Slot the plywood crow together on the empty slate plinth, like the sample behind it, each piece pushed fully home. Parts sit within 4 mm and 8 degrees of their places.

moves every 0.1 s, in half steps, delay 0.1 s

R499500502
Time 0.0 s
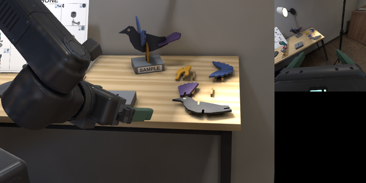C524 R486593441548543576579517441110e420491436

B504498500
B513493500
R502500504 B526486500
B538480500
B546475500
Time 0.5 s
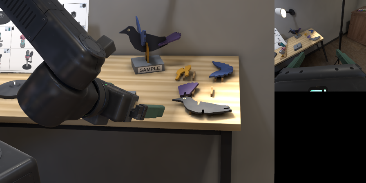C524 R497593445548543576579517441110e431491441

B550473500
B550473500
B547475499
B541478499
B531484500
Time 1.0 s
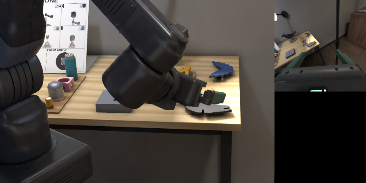C524 R526593456548543576579517441110e459491451

B519490500
hold
hold
hold
hold
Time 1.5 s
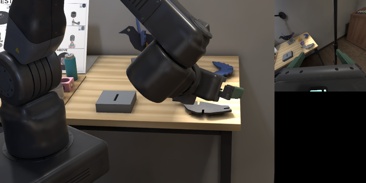C524 R530593457548543576579516441110e464491453

hold
hold
hold
R499500504500500500470
R496502518501496506500
R492506537501490511500
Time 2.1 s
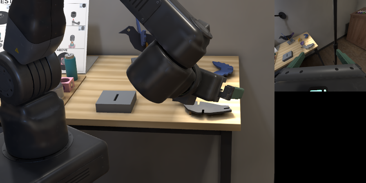C524 R530593458548543576579517441110e465491453

R486512560499482517500
R483518580500474523500
R478522602498468529500
R474524614494462533500
R470524619488458534500
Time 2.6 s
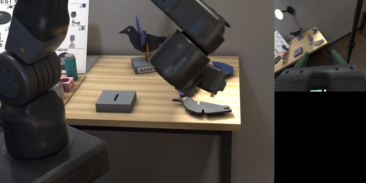C524 R525599482513553584585537463080e471491463

R472524617484456533500
R473524616482456529500
R474526611479456524500
R476526608474456520500
R478526610474458517500
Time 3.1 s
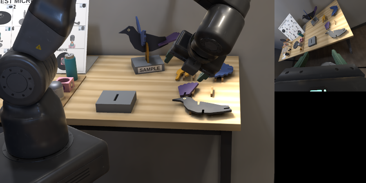C524 R519605511468564570583555488080e481494483

R483528609472462513500
R489530608468464508500
R493530606469468501500
R497532607471472498500
R503532606471476495500
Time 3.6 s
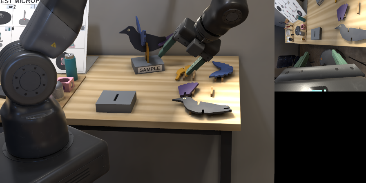C524 R516614541443576533580560499080e487502510

R509534606472480491500
R513534604473484486500
R515536604474488485500
R519536606478492483500
R520538607480494480500
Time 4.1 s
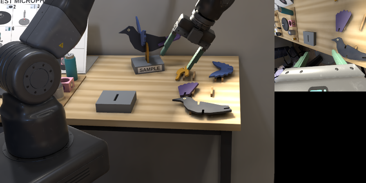C524 R520624571449586501586551497080e488516535

R523538607481496475500
R523536607485500473500
R523536610488504473500
R525536608489506471500
R526536609493508469500
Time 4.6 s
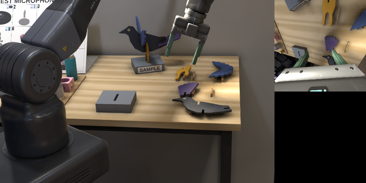C524 R526635602470594486595529491080e484535557

R526534607496508469500
R523530591501508473500
R519524570504508478500
R515514550505508484500
R511510534503506490500
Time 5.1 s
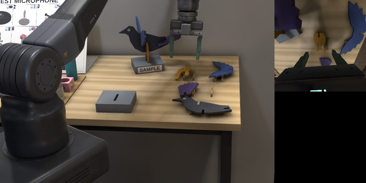C524 R532643628493599485599505484080e480553570

R507506521501502493500
R504504511501502496500
hold
R501498498501500498500
hold
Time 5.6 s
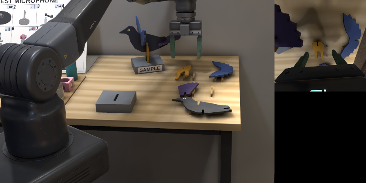C524 R533645632497599486598500481080e480557572

hold
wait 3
R501496496
R499496494
hold
hold
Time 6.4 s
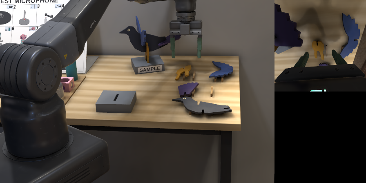C524 R533644632498599486598500481080e480556571

hold
R500510497
R499522494
R497538490502500501500
R496550489
R496548489
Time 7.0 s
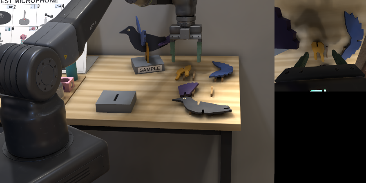C524 R533651631497599486598500481080e481559572

R499538492
R499526494
R498516496
R500506497
hold
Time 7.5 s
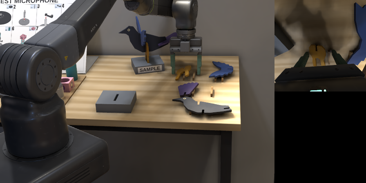C524 R533659630497599486598500481080e481562572

R505500497
R509498495
R513494493
R515490491
R517484491
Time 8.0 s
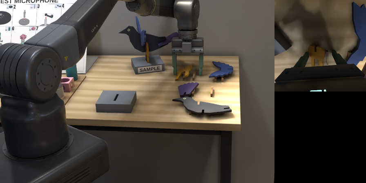C524 R535659629497599487598500481080e483562572

R516484492
R505490497
R495496503
R491504508
R491510508
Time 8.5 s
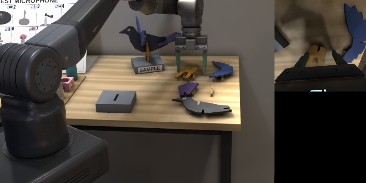C524 R537657629497599487598500481080e483563572

R493508505
R495504503
hold
hold
hold
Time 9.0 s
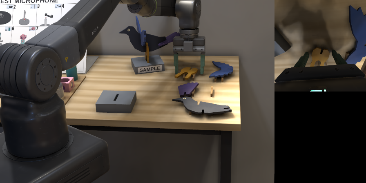C524 R536659630497599486598500481080e483564572

R498498499500514500500
R497498498500526500500
R497498498500524500500
R497496498500514500500
R498498496500506500500
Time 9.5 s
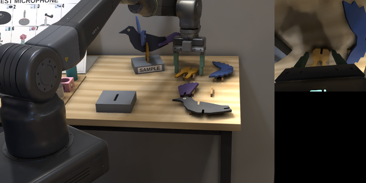C524 R535659630495599487594500466080e483565572

hold
hold
R498498499501500498464
hold
R498496499500500500500
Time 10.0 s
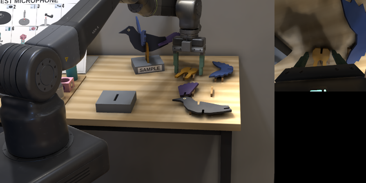C524 R535659630496599487594500465080e483564572

R501498498
hold
hold
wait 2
R500484497
R497468495502498501500
